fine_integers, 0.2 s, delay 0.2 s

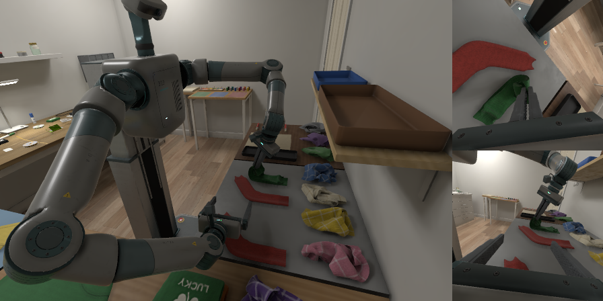R 410 -173 832, 0 98 -21, 100 0 0, 127. L 457 119 830, -29 21 -93, -74 57 36, 6. Camera 591 -769 1377, -27 85 -46, 96 28 -5
40955,-17251,83189,-13572,-13649,-11048,12708,45660,11940,82978,12975,-26259,-4888,586

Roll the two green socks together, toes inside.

40947,-17263,83184,-13574,-13652,-11047,12708,48059,10805,83506,14982,-23432,-6303,618
